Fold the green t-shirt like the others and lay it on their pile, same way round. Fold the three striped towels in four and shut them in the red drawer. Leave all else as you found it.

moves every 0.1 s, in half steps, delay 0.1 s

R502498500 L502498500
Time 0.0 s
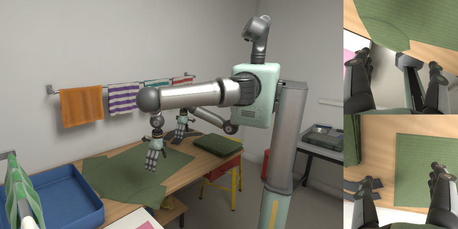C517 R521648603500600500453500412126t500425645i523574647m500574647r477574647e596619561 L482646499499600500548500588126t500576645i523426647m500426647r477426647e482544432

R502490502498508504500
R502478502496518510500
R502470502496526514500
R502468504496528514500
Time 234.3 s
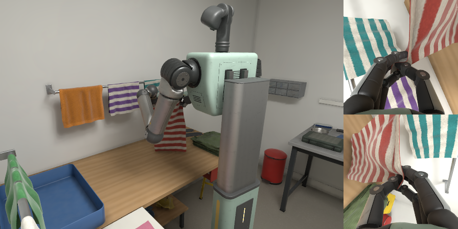C517 R516593611456554572487417554000t500497644i523496645m500509649r477488639e611544618 L467593614496553584491584446000t500495640i523507642m500486651r477511639e479605494

R501548448484496496500 L491544450484500498500
R501546442484496494500 L491544444484498498500
R499546438484496494500 L491544442484498500500e476496466
R499546434484496494500 L491546440482500500500e447486453
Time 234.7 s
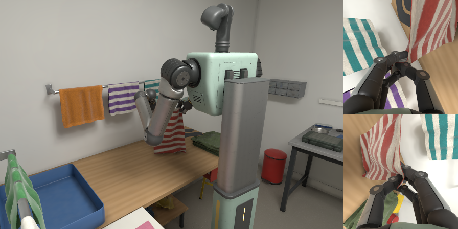C517 R516604601456563564484425564000t500497644i523496645m500509649r477488639e609555614 L466604604497563578492577437000t500495640i523507642m500486651r477511639e478606489

R499546434482496494500 L491546440482500498500e433478449
R501548436482496494500 L489546440484500498500e431474447
R501548440484496494500 L491546442484502498500e433470449
R501548442484498494500 L493546446482502500500e435464455
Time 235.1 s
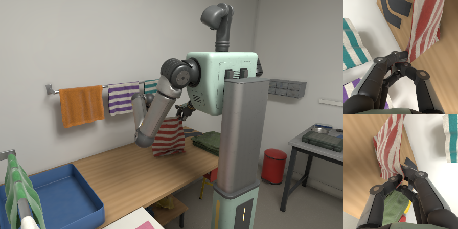C517 R515615588458572555480434572000t500497644i523496645m500509649r477488639e605566610 L465615591498572569493569428000t500495640i523507642m500486651r477511639e467602478

R503546446484498492500 L493544450482502502500e439460461
R503544448486498492500 L493542452484502502500e444458463
R501544448486498492500 L493542452484502500500e446458467
R501542450486498492500 L491540454486502500500e462468472
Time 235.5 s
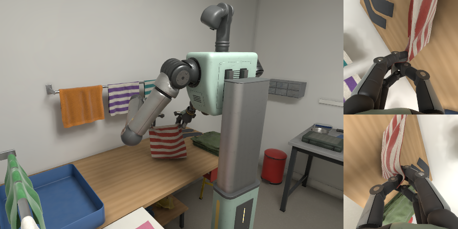C517 R514625577461580546477444579000t500497644i523496645m500509649r477488639e603577602 L464625580499580560492560420000t500495640i523507642m500486651r477511639e454595468

R501540452488498492500 L491538456486502502500e480482478
R501538454488498494500 L493536458486502502500
R503534458488498494500 L494534462488502502500
R503532460490498494500 L496532464488502502500e486486488
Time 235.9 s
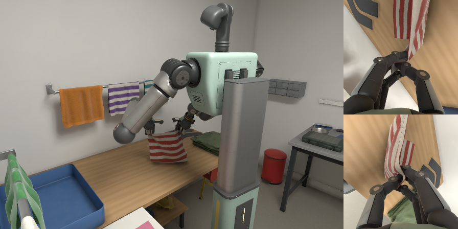C517 R513635567465586538474453584000t500497644i523496645m500509649r477488639e602588593 L463635570500586551490551414000t500495640i523507642m500486651r477511639e449590462

R504530464490498494500 L496528468488502502500e478478492
R502528468492498494500 L494524472490500502500e484482492
R504524470492498494500 L494520474492500500500
R504520474492498496500 L494518478492502500500
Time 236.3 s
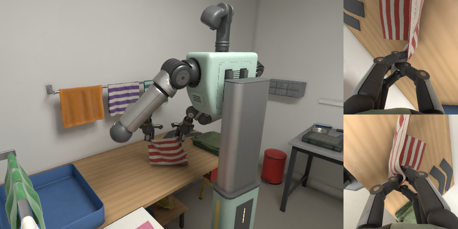C517 R513642560469590531472460587000t500497644i523496645m500509649r477488639e602596583 L463642563500590544489544411000t500495640i523507642m500486651r477511639e446587459

R504512482 L494510488
L496500496
hold
hold
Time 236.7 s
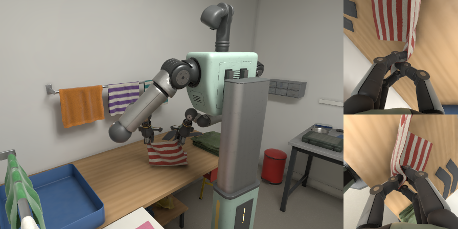C517 R512645556470591528471463588000t500497644i523496645m500509649r477488639e602599579 L463645559502591541489541409000t500495640i523507642m500486651r477511639e446586458

R506498500500500500500
hold
hold
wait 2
Re518510488
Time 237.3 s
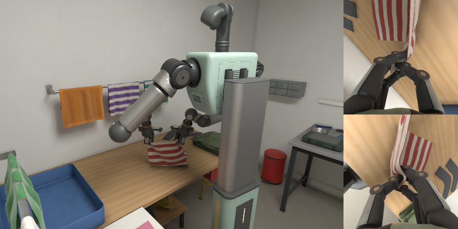C517 R512645556471591528472463589000t500497644i523496645m500509649r477488639e602599579 L463645559502591541489540409000t500495640i523507642m500486651r477511639e446586458

Re530514482
Re532514480
Re530512478
R504498498e528512478
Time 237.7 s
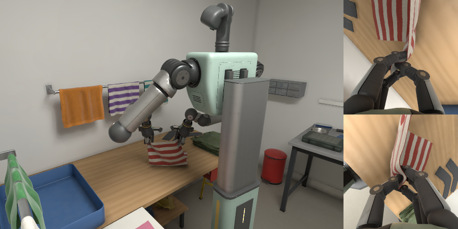C517 R512645556471591528471463589000t500497644i523496645m500509649r477488639e606600577 L463645559502591541489540409000t500495640i523507642m500486651r477511639e446586458

Re528512478
R506498502e526512474 L496496506
R508498512498500498500e526514470 L498496516498500504500e494500526
R510500520496500498500 L500496522496500504500e489498542
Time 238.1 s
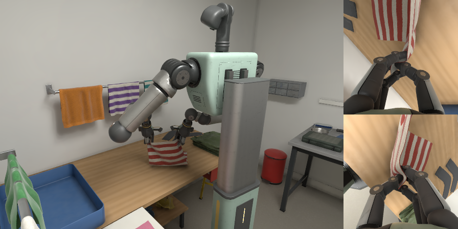C517 R512645556471591528471463589000t500497644i523496645m500509649r477488639e611602573 L463645559502591541489540409000t500495640i523507642m500486651r477511639e446586458

R510500526496500498500 L502496528494500502500e489496550
R510500530496502496500 L502496530494502502500e489494556
R510502532496502496500 L502496532494502504500e487488560
R510504534494502496500 L502498534492502504500e485486564
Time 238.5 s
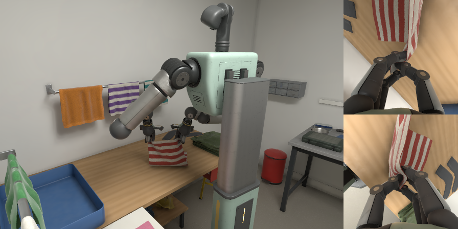C517 R513645562473593526472467590000t500497644i523496645m500510650r477488639e615605565 L464645565501593537488537408000t500495640i523507642m500486651r477511639e444586467

R510506536494502496500 L502496538492502502500e489486568
R512508536496502496500 L505498540492502502500e499492570
R513508540496502494500 L505498542490502504500
R511510542494502494500 L505500542490502504500
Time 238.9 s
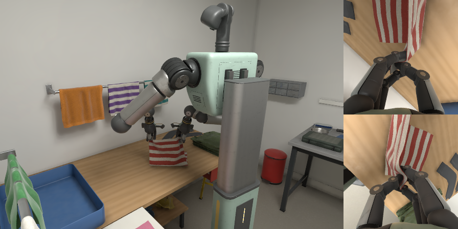C517 R515646569476594523473471592000t500497644i523496645m500510650r477488639e616609556 L465646572501595531486531406000t500495640i523507642m500486651r477511639e442584481

R511514544494502494500 L505504544492500502500
R513516542494504492500 L505508546494500502500
R511520542492504492500 L503512548494500502500
R511524544492502492500 L503516548492500502500
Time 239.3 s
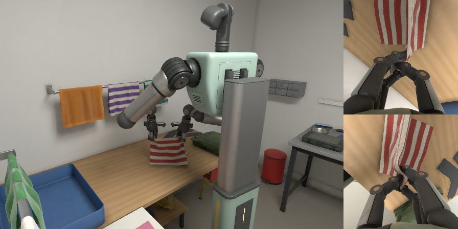C517 R517649578481596518474477594000t500497644i523496645m500510650r477488639e613611548 L467648581500597525485525404000t500495640i523507642m500486651r477511639e446584494

R511526542494502492500 L505520548492500504500
R511528542494502492500 L505524548494500504500
R511530542492504492500 L503526546494500502500
R508530538492504492500 L503526544496500502500
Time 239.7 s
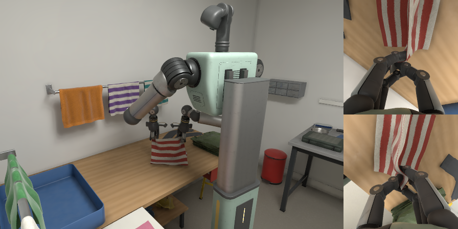C517 R518655588487598513475484596000t500497644i523496645m500510650r477488639e606612543 L469653591499598519485519403000t500495640i523507642m500485652r477511639e451583507

R508532536494502494500 L503528542498500502500
R508536534496502494500 L503532540498502502500
R508538532496502494500 L503534540498502502500
R508538532494502496500 L502534538498500502500
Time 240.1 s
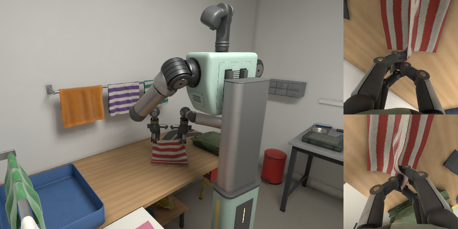C517 R519662596492599509477490597000t500497644i523496644m500510650r477488639e599611543 L470661600499599516485515402000t500495640i523507642m500485652r477511639e457582516

R508540528494502496500 L500536534
R506538524496500496500 L500534530500500502500
R508536522496500496500 L500534526
R506536518496502496500 L498532524500500502500
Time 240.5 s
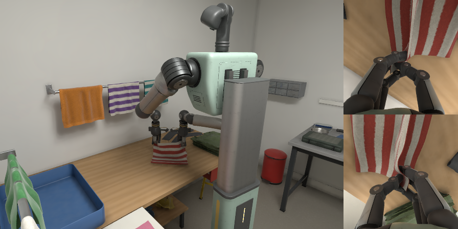C517 R520671602495600505478494597000t500497644i523496644m500510650r477488639e593610544 L471670607498599514485514402000t500495640i523507642m500485652r477511639e464580524

R506534516496502496500 L498532520
R506534514496500496500 L498530518
R506532512496500498500 L498528514
R506528510496500498500 L496524514
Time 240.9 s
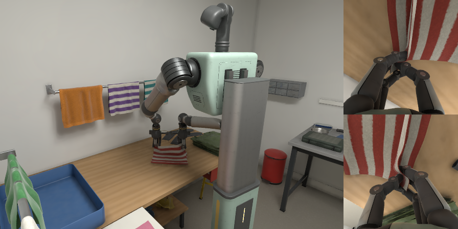C517 R520678606498600502479498598000t500497644i523496644m500510650r477488639e588609546 L471678612498599513485513402000t500495640i523507642m500485652r477511639e471578531

R506526506498500498500 L496522512
R506522504498500498500 L498516506
hold
hold
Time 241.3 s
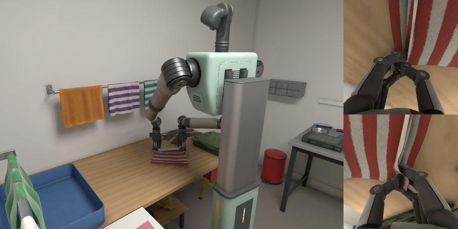C517 R520684609500600500480500598000t500497644i523496644m500510650r477488639e585608548 L471684614498599513485513402000t500495640i523507642m500485652r477511639e481575539

hold
R504486488500500500500 L496478490
R504470480502500502500 L498462482
R504462476502498502500 L498452474
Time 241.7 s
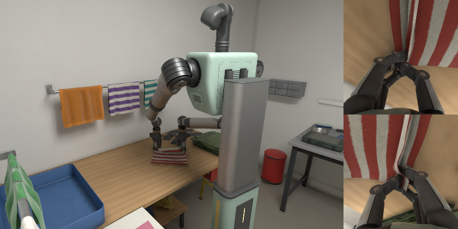C517 R520683608500600500480500598000t500497644i523496644m500510650r477488639e585608547 L471683614498599514485513402000t500495640i523507642m500485652r477511639e478575537

R506456472502498502500 L498448470
R506454468502498502500 L496444468
R506452466502498504500 L496442466
R506452464504496506500 L496444462502500500500
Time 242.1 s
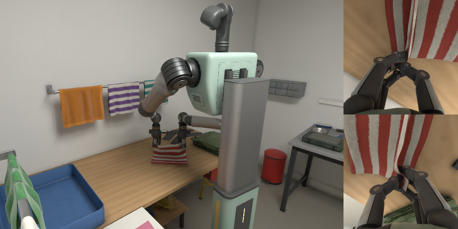C517 R520673603498600503480497598000t500497644i523495644m500510650r477488639e591610545 L471673608498599514485514402000t500495640i523507642m500485652r477511639e465579526

R503454460506494508500 L495444460504500500500
R503454456510494510500 L495444454508500500500
R505454456512494512500 L495444452510500500500
R505456454514494514500 L495446446510502500500
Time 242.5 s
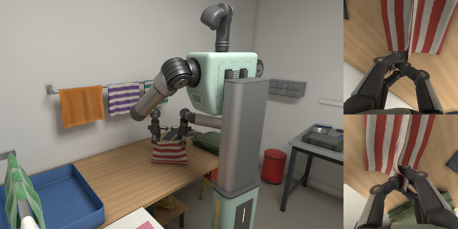C517 R519663595492599509477489597000t500497644i523495644m500510650r477488639e600611542 L470662600498598518485518403000t500495640i523507642m500485652r477511639e456582514

R503460452514492514500 L493450446510500500500r500501500e457496437
R503466450512492514500 L493458444510500500500e453486435
R503470446512494514500 L493466442512500500500i500507496e459488431
R503476444510494510500 L495472444512498498500t500483488
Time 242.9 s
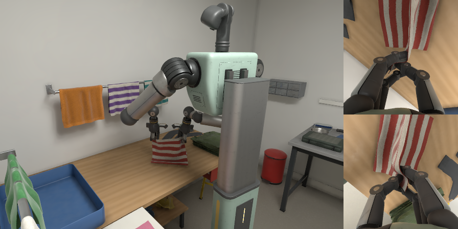C517 R518654584481596519474477594000t500497644i523496644m500510650r477488639e612611543 L469652588499597526485525404000t500495640i523507642m500486652r477512639e446582499

R503478444508494506500 L495476444510498498500
R501480444506494506500 L493480444510498500500
R501484444504496506500 L493484448510498500500
R501488444504496504500 L493486450508498500500
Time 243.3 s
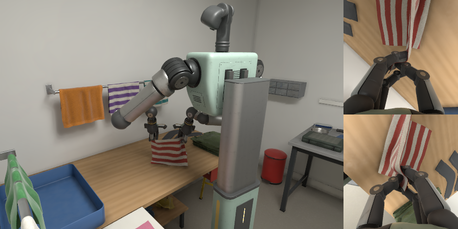C517 R518649572474593525472468591000t500497644i523496645m500510650r477488639e620608555 L468648575500594534487533407000t500495640i523507642m500485652r477512639e440581483

R501490448504496504500 L493486454508500500500t500482488
R501492454504496504500 L493490460508500500500
R504496462 L496494468506498500500
R504500486 L496498490i500508496
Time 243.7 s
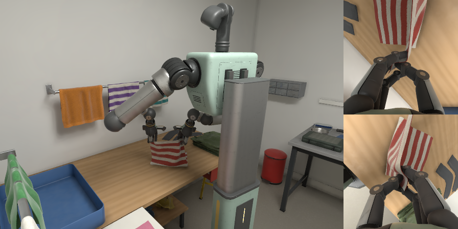C517 R517647561471592528472464589000t500497644i523496645m500510650r477488639e618603570 L468646565501592539488539409000t500495640i523507642m500485652r477512639e437578469

R506502510498500498500 L498500514498500502500r500501500
R506506528496500496500 L500500528494502504500
R508510534494500496500 L500502534494502504500
R508510534494502496500 L500506536494502502500
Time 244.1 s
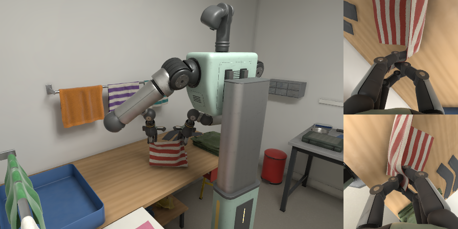C517 R517648562472592527472466589000t500497644i523496645m500510650r477488639e619605566 L468647566501593538488537408000t500495641i523507643m500485652r477513639e437579470

R506512534496502496500 L500508536492502502500
R506514538496502496500 L498508538490502504500
R507516542494504494500 L499510542490502504500t500482487
R507520542494504494500 L501512544490502502500
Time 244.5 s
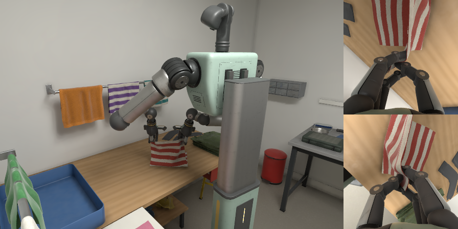C517 R518651570475594523472470591000t500497644i523496645m500510650r477488639e620609554 L468650574500595532486531406000t500495641i523507643m500485652r477513639e440581482

R507522542492504492500 L501516544490502502500e511492568
R507524542492504490500 L501518546492500504500e507482568
R507526542492504490500 L499520546492500504500e515486566
R507530540490504490500 L499524544492500502500e523494564
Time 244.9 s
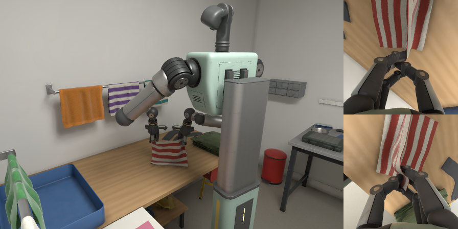C517 R518655579482597518474478594000t500497644i523496645m500510650r477488639e614611544 L469654583500597525485524404000t500495641i523507643m500485652r477513639e443580496

R506532538490504490500 L501528544492500502500
R506534536492502490500 L501530544492500502500
R506536536492502492500 L501532542494500502500
R506536534492504492500t500524484 L499534540496500502500
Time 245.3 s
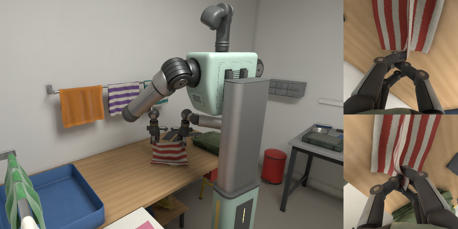C517 R519662588489599512476486596000t500497643i523496645m500510650r477488639e605612540 L470661592499598518485518403000t500495641i523506643m500485652r477513639e449580509

R506538532492504492500 L498534538496500504500
R506540528492502494500 L498536534
R506540526494502494500 L498538530498500502500
R506538520494502494500 L498536526
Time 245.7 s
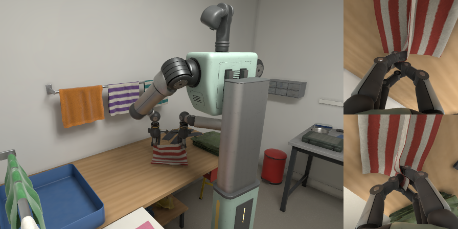C517 R519671595494600506478493597000t500498643i523496645m500510650r477488639e597611540 L470670600498599515485514402000t500495641i523506643m500485652r477513639e457580518

R506536516494502494500 L498532524
R504534514496502496500 L498530518
R506532512496500498500 L498530514
R506530508496500498500 L498528512500500502500
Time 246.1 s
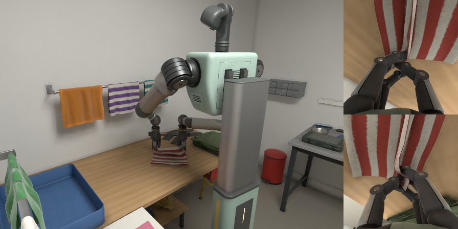C517 R519679599498600502480498598000t500498643i523496645m500510650r477488639e591610543 L470679605498599514485513402000t500495641i523506643m500485652r477513639e464580524

R506526506 L498522510
R506516502498500498500 L498510506
R506506498
hold
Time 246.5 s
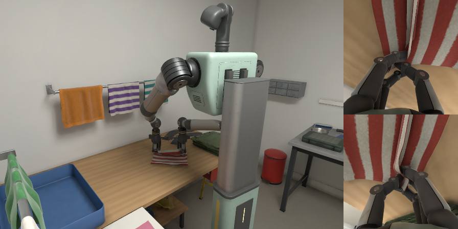C517 R520684601500600500480500598000t500498643i523496645m500510650r477488639e588609544 L471684607498599513485513402000t500495641i523507643m500485652r477513639e469580528

R506500496500500500500
R506500498
R506502502 L498496504
R506502506i500490494m500475488 L498496508t500482488i500508496m500531486
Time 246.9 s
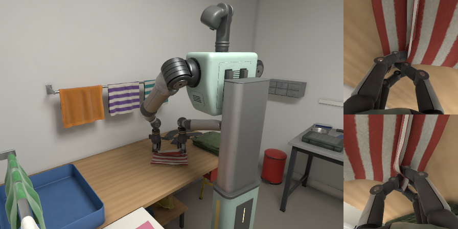C517 R519684601500600500480500598000t500498643i523496645m500510650r477488639e588609544 L471684607498599514485513402000t500495641i523507643m500485652r477513639e469580528

R506500508t500515490i500497497m500482491r500507503 L498494512t500492494i500500499m500523490r500493503
R506500512t500506497i500502500m500487494r500511505 L498494514t500499500i500497501m500519492r500490505
R506500514500500500500t500494501i500511502m500497497r500518507 L498494516502500502500t500511504i500489503m500511495r500483507
R506500514502500502500t500496502i500508502m500494497r500512505 L498494518504500502500t500508504i500492503m500514494r500489505
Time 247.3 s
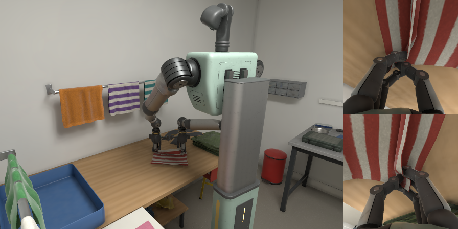C517 R520684603500600500480500598000t500498643i523497645m500510649r477493642e587609545 L471685609498599513485513402000t500495641i523505643m500485652r477509641e472578531

R506500518504500504500t500491502i500510501m500496496r500513503 L500494520508500504500t500513504i500489503m500513493r500490503
R504500522506498506500t500494502i500505501m500494496r500509502 L504494524510500504500t500508503i500496502m500515493r500498501
R502498526510498508500t500492501i500505500m500498497r500509501 L504494526510500502500t500510502i500496501m500512493r500496501
R502494528510500508500t500490500i500506500m500504498r500507500 L504492528512502502500t500511501i500495500m500506494r500494500
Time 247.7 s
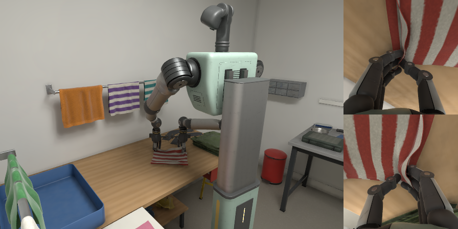C517 R521684608497600503480496598000t500491645i523508647m500508647r477507646e587609545 L470684614496598518485517403000t500507645i523495647m500491648r477496646e474578533

R504488528510500508500t500486499i500509500m500509499r500508500 L504486526512502504500t500513499i500492499m500500494r500490500
R504480526508500506500t500489499i500511500m500513501r500509500 L504478522510500504500t500514499i500490500m500492497r500488500
R502464518508500506500t500491500i500512500m500513502r500511500 L502462518510500502500t500511498i500488500m500485501r500488500
R500448512508500506500t500491500i500512500m500513502r500512500 L502448510510500502500t500507499i500488500m500483504r500488500
